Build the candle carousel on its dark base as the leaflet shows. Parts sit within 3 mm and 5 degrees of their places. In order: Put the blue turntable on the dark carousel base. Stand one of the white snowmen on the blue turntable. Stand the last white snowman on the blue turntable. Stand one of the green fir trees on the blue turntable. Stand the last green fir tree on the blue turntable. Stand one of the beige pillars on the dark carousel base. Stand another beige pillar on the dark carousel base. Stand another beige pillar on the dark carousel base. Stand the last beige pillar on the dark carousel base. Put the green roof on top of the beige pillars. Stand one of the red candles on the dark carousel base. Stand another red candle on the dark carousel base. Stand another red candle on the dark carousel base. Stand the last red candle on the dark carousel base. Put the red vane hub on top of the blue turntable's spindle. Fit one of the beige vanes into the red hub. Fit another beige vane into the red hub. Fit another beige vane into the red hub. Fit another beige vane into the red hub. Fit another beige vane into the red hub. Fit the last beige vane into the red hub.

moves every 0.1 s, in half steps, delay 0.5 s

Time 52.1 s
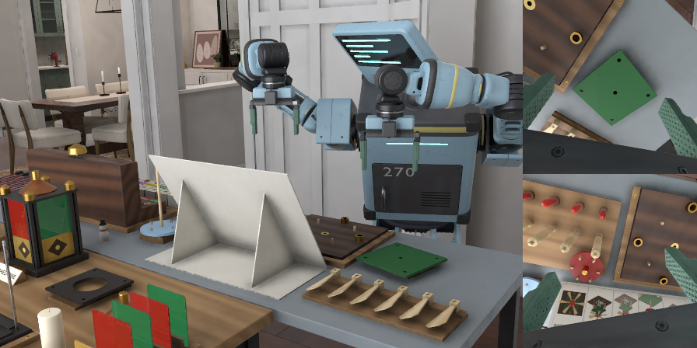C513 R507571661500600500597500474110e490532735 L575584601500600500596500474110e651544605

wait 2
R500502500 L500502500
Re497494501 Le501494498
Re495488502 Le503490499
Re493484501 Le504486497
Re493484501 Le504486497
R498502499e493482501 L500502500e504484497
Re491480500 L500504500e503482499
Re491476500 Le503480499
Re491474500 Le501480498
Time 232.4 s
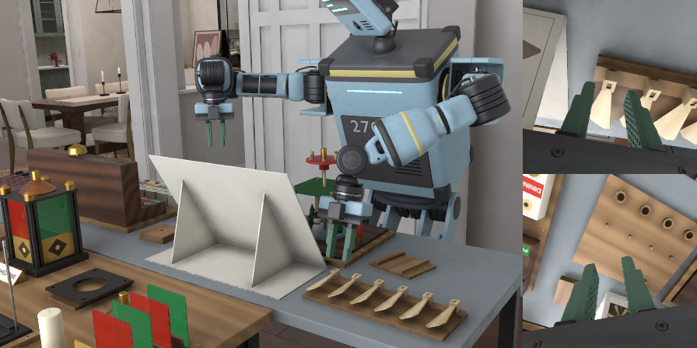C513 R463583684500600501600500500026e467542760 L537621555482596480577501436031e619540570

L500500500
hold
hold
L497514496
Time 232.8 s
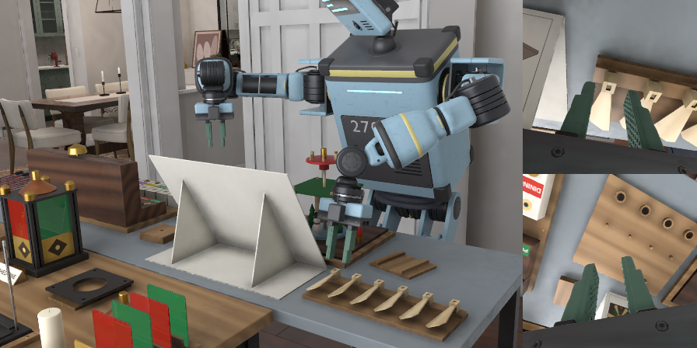C513 R463583684500600501600500500026e467542760 L537623555482596480577501436031e618541570

L494528495
L494534495
L495530493
L498520495
hold
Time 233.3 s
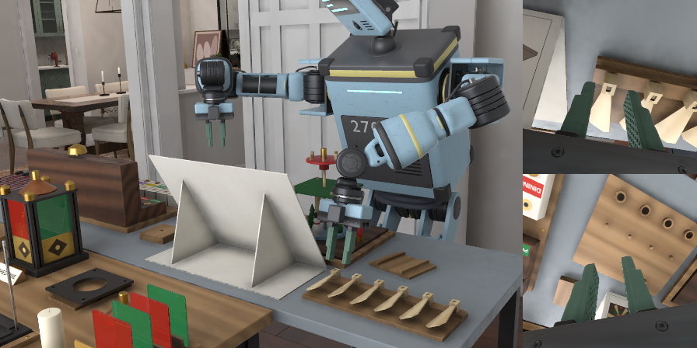C513 R463583684500600501600500500026e467542760 L537624555482596480577501436031e618541570

hold
L499500502
hold
hold
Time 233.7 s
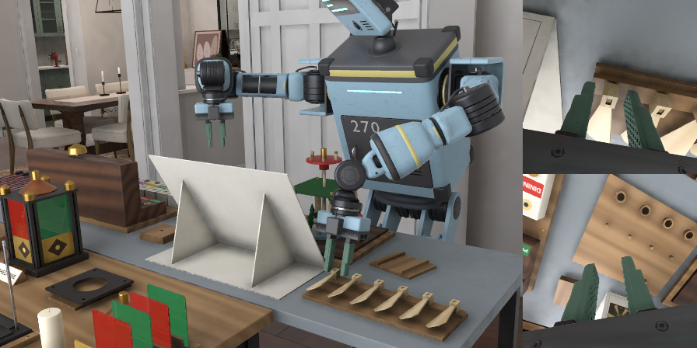C513 R463583684500600501600500500026e467542760 L536630553482596480577501436031e616545571

L500500500500500500468
hold
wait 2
L500498500
L500486500
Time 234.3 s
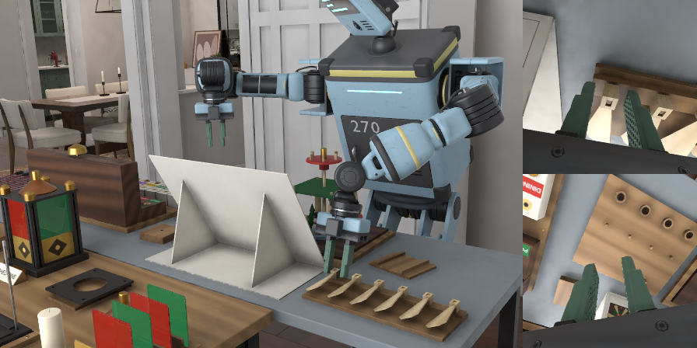C513 R463583684500600501600500500026e467542760 L536631553482596480577501436023e615546571

L500468500
L500446500
L500430500
L501416507500496500500e509444500
L501404516500492500500e510438503
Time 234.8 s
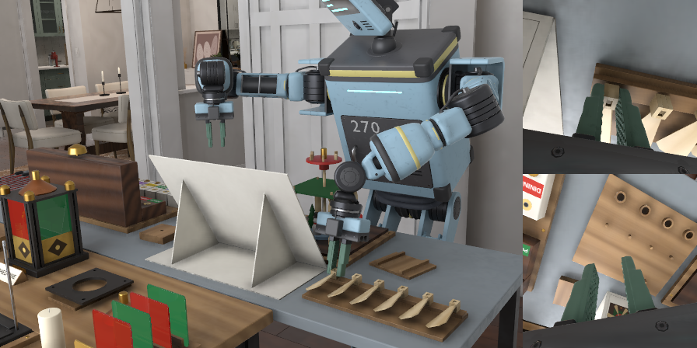C513 R463583684500600501600500500026e467542760 L536630553482596480577501436014e615546571

R500500500 L499392533500486500500
L500384549500480500500
L501384556498478499500
L500384558498476499500
